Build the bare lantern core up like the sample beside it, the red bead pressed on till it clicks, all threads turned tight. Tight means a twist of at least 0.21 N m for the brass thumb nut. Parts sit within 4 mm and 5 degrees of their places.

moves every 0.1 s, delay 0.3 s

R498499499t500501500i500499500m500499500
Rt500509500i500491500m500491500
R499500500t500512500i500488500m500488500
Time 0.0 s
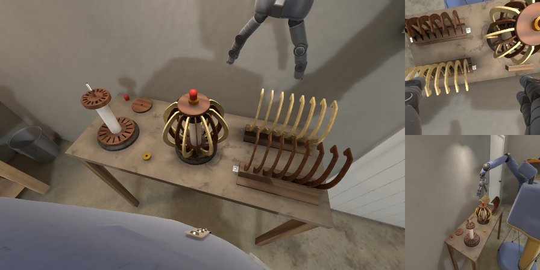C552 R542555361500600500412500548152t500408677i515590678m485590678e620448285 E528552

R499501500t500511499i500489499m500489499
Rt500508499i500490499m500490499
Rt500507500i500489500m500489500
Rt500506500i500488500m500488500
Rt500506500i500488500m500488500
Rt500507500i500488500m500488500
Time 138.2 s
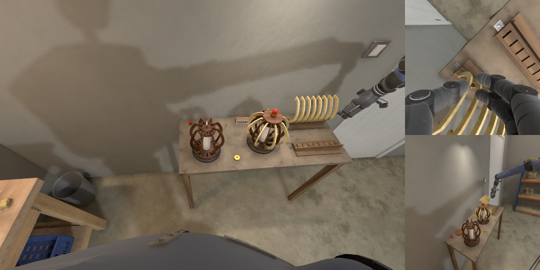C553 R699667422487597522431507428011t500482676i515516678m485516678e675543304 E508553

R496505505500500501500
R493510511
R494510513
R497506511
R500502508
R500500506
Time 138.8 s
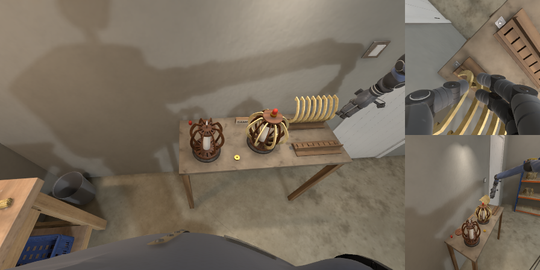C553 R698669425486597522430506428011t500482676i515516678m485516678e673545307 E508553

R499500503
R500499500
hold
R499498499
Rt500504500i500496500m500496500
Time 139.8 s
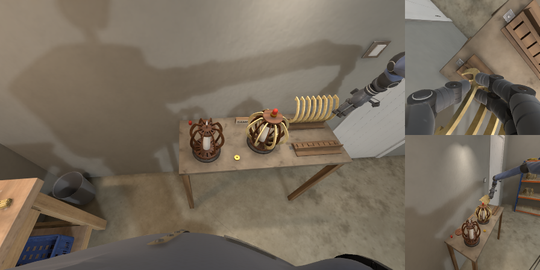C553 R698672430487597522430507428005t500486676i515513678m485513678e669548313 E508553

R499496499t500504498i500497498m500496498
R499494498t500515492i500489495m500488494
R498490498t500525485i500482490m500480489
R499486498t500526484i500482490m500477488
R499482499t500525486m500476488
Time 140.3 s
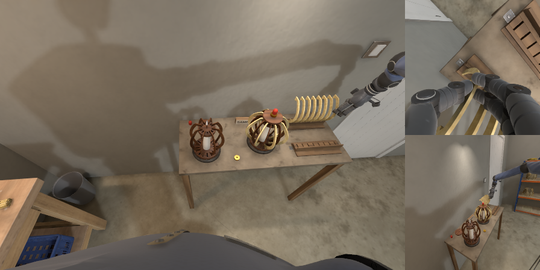C553 R698672430487597522430507428000t500490676i515507677m485509678e669548313 E508553

R499480498t500523487
R499480498
R499482498
R499486499
R499490499
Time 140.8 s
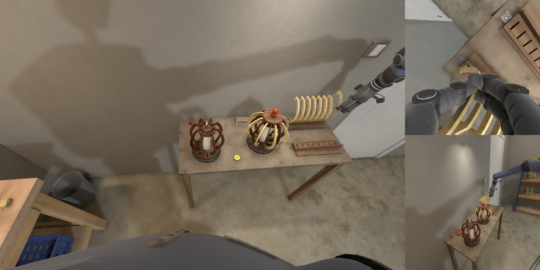C553 R698664429487597522430507429000t500493674i515502674m485509678e670544311 E508553

R498494499
R498496499
hold
hold
Rm500475487
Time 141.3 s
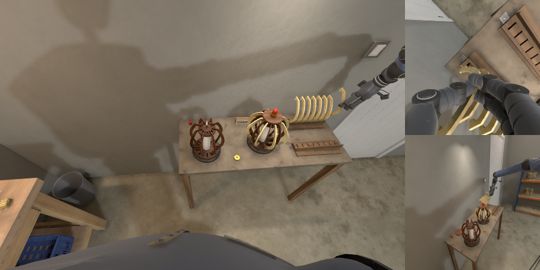C553 R698660429487597522430507428000t500493674i515502674m485509678e671541310 E508553

hold
R498497498
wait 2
R499498498
hold
R499498497t500520489i500487493m500477488
R498497491500501500500t500516492i500490495m500480490
R498496481t500514494i500492497m500482492
R497496467500502500500t500512494i500493497m500484492
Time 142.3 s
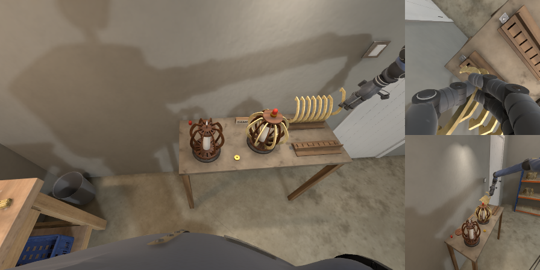C553 R699659429487597522430507428000t500493674i515502674m485509677e671541310 E508553

R493497456t500511495i500494497m500485493e524495460
R486499448500500501500t500510495i500494497
R477499446500498501500t500509496i500495498
R467499449500495501500
R458498455499492501500t500509496i500496498
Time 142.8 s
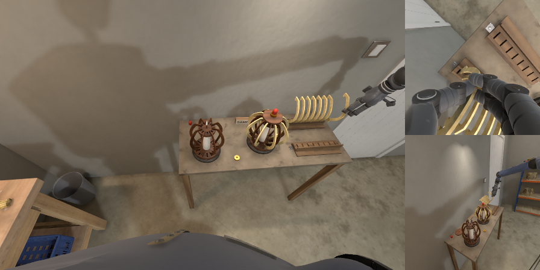C553 R697659415488597522429507430000t500493675i515503675m485509678e679539296 E508553

R451498460499490501500t500508496m500486493
R448498463499489501500e507498477
R447498464499488501500e505499481
R446498466499488501500e504501484
R445499466499488501500t500508497e503505487
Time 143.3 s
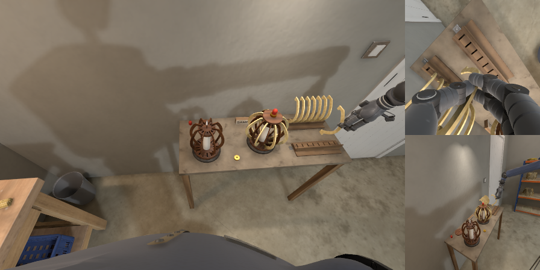C553 R677659391485597521437507422000t500492675i515503675m485509678e689539271 E508553

R445498467499488501500e503503489
R444498468499487500500e502500494
R443499469499488500500e500500499
R442499471499488501500e500501501
R442499472499488501500e499500505
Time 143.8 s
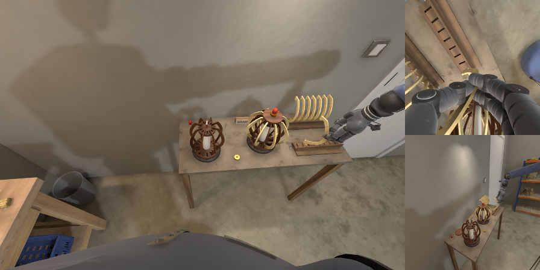C553 R649658374481597517455507411000t500492675i515503675m485509678e692538261 E508553

R441497476499489501500
R439497480499489500500
R437497485499489500500
R437496490499490501500e488495537
R436495495499491501500e486493542
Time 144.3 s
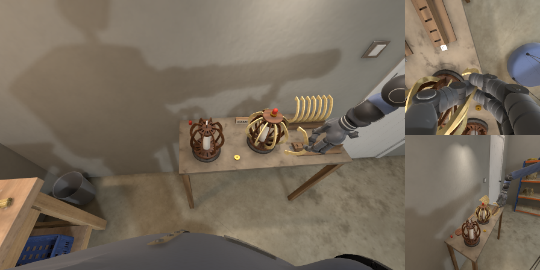C553 R620658360479597513474507404000t500492675i515503675m485509678e692537262 E508553

R436494499500492500500e482493547
R436494502500493500500e479493550
R437493505500493501500e475494551
R437492507500493501500e471495552
R436493507500493500500e467495554
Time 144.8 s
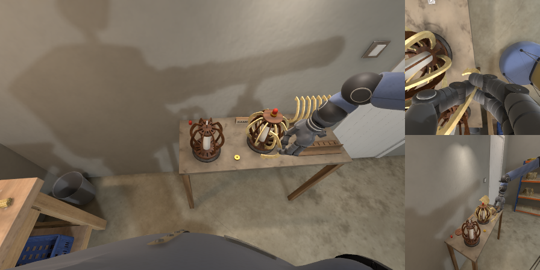C553 R587657357478597508490506401000t500492675i515503675m485509678e685534284 E508553

R437493508500493500500e462496554
R437496509500493501500e462498550
R439501512500495501500e460502548
R443506515500496500500e459506546
R451511518500497500500e460510540
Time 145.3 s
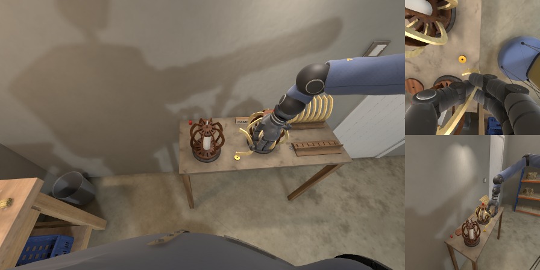C553 R555654361478597505503506400000t500492675i515503675m485509678e668530314 E508553

R461514519e468514530
R473514515501499501500e479513519
R484510510
R493505504
R497501500
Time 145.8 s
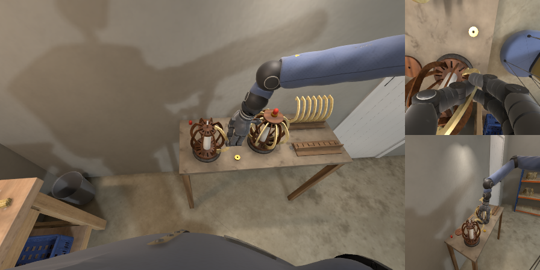C553 R531659370477597503508505400000t500492675i515503675m485509678e646532337 E508553

hold
hold
hold
hold
R500499500
R500500500
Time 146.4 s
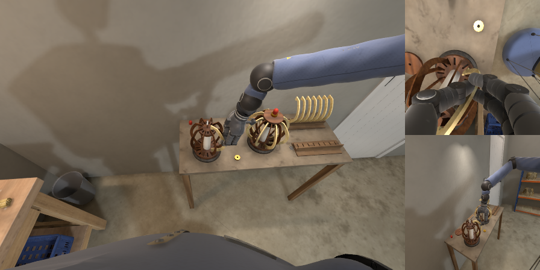C553 R528662372477597504509506401000t500492675i515503675m485509678e642535341 E508553

hold
hold
hold
R499499498501504499500
R499500497502507498500
R499500497502506498500
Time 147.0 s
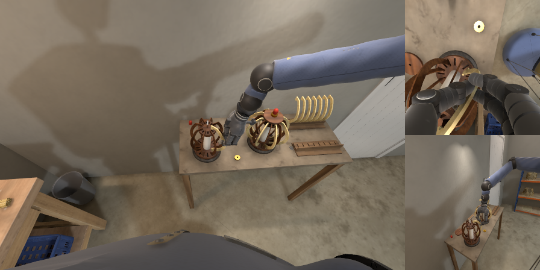C553 R528662372477597504509506401000t500492675i515503675m485509678e642535341 E508553

hold
hold
hold
R499500499
R498502499
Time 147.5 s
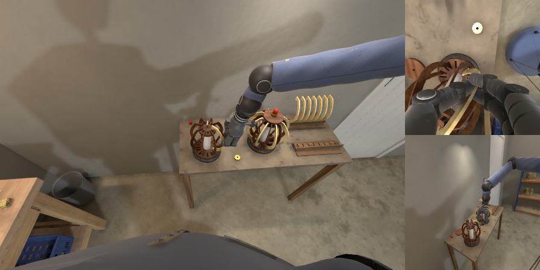C553 R528662372479597508502508400000t500492675i515503675m485509678e642535341 E508553

R498503499
R498503499
R499503499
R499504499
R499503499
R498502499
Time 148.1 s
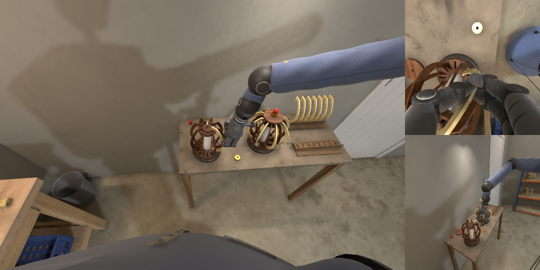C553 R528664372479597507502508400000t500492675i515503675m485509678e641536342 E508553

R498501499
R499503499
R499504499t500507497m500485492
R499504499
R499503499
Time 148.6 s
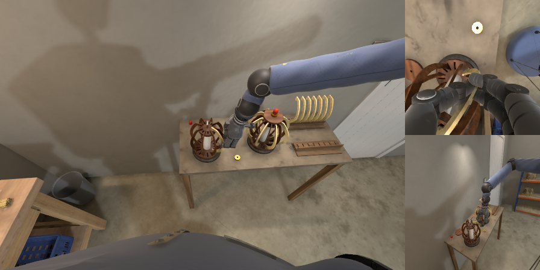C553 R528666372479597508502508400000t500492675i515503675m485509678e641538342 E508553

R499502499
hold
hold
R498499499
hold
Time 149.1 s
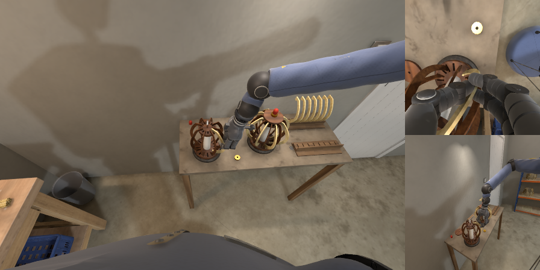C553 R528668372479597507502508400000t500492675i515503675m485509677e641540342 E508553

R499499499
Rt500504499i500498499m500492497
R499499499t500501500i500499500m500500501
Rt500498500i500502500m500501500
Rt500497500i500503500m500503500
Rt500496500i500504500m500503499
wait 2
Rt500499500i500504501
Rt500498501i500506502
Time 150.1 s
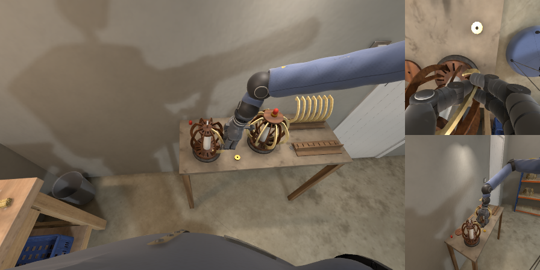C553 R528668372479597507502508400000t500488676i515505675m485512678e641540342 E508553

R498499499m500501501
Rt500498501i500504502
hold
R502496496i500502501
R508493491i500501500e510493492
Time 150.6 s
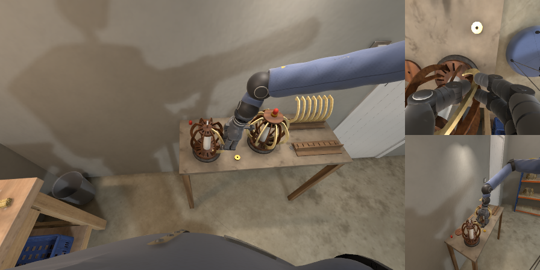C553 R528668372479597507502508400005t500485676i515512677m485514678e641540342 E508553

R514489486i500501500e517492486
R520486484e522492481
R528485486500501500500e529493474
R538483492500504500500e533490468
R547485497499506500500e538492461
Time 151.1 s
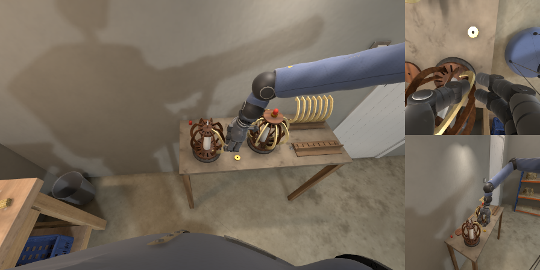C553 R532666368479597508502508400007t500485677i515514678m485514678e644537339 E508553

R555483502499508500500e543491453
R560483503499508500500e542493449
R561483504500509500500e541494446
R561485507500509499500e534496450
R561486508500509499500e530498451
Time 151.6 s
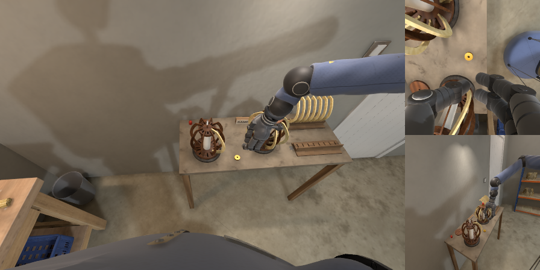C553 R556658366479597509492508401007t500485677i515514678m485514678e662532321 E508553

R560488511500509500500t500499500i500501500m500501500e527500453
R560490513500509500500e523502457
R561494516500509500500e518503463
R560497519500509500500e513505471
R559499522500509500500t500499500e510505477
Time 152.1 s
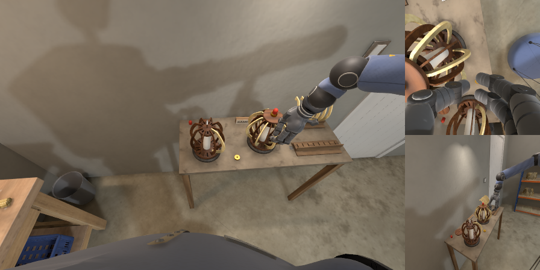C553 R588651371480597513476508403008t500484677i515515678m485515678e680530295 E508553

R558502525500509499500e508505483
R557504527500509499500e505506490
R556505528501509500500e503505494
R556506528501509500500t500499500i500501500m500501500
R556507527501508499500
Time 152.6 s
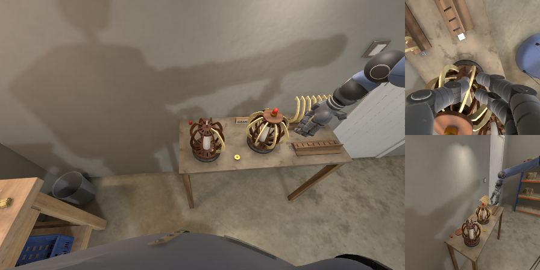C553 R619651382481597515461507408010t500483677i515515678m485515678e686531280 E508553

R555507528501508499500
R554507529501509499500e495503513
R554507530501509499500
R554507530501509499500
R553509530501508499500
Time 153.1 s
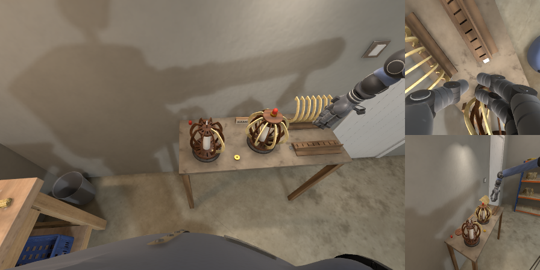C553 R649655397482597518448506415012t500482677i515516678m485516678e686534280 E508553

R553510531501508499500
R548511531501508499500
R541512529501507499500e481512536
R528512524501505498500
R514511519501503498500
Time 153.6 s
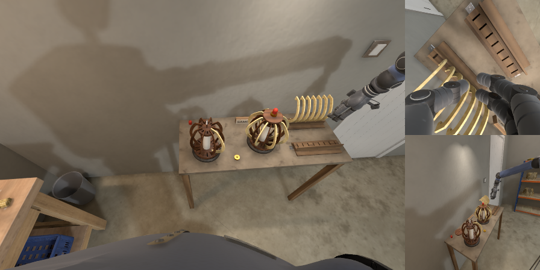C553 R678660413485597520436506424012t500482677i515516678m485516678e682537290 E508553

R504508511
R500503504
hold
hold
hold
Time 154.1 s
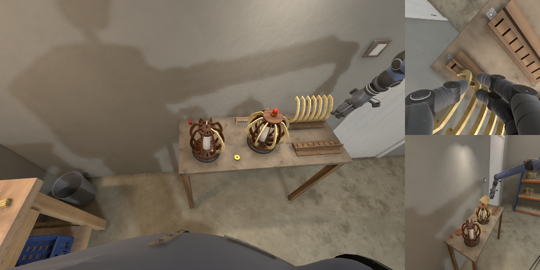C553 R690667423486597521431506428012t500482677i515516678m485516678e675541303 E508553

hold
hold
R497498500
hold
hold
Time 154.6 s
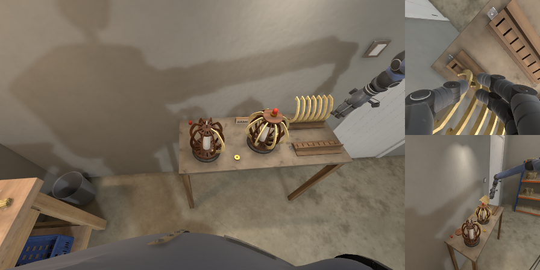C553 R690667423487597522431507428012t500482677i515516678m485516678e675542303 E508553

hold
R499503501500500501500
R499507505500501501500
R499508508
R499505510
R499502509501500500500
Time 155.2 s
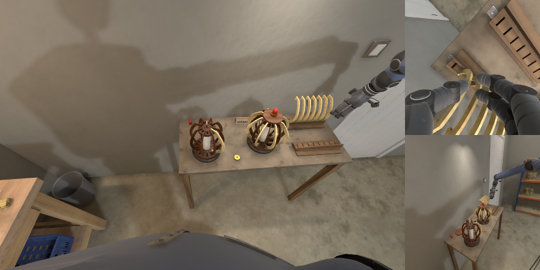C553 R689667424487597522431507428012t500482677i515516678m485516678e675542304 E508553

R499501506
R501500502
hold
R500498500
Rt500505500i500495500m500495500
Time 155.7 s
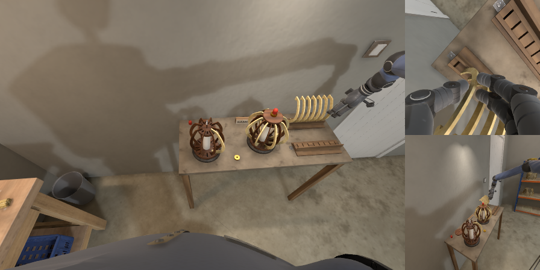C553 R689671428486596522430506428012t500482677i515516678m485516678e672545309 E508553

Rm500494500
Rt500506500i500494500m500494500
Rt500506500i500494500m500494500
Rt500501499i500499499m500498499
R498495498t500511494i500492496m500490495
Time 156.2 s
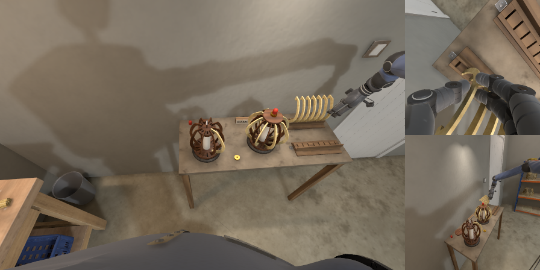C553 R690671429486596522430506429005t500485677i515513678m485513679e671546310 E508553

R499492498t500521488i500484492m500482491
R499488498t500528483i500479489m500476487
R499485498t500525485i500483491
R499481499t500524486
R499479499m500476487
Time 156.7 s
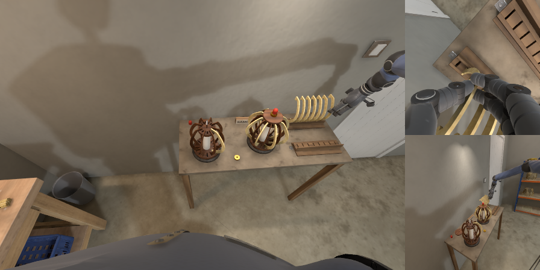C553 R690670429486596523430507429000t500492675i515504675m485509678e672545309 E508553

R499480499
R499484498
R499488499
R499491499
hold
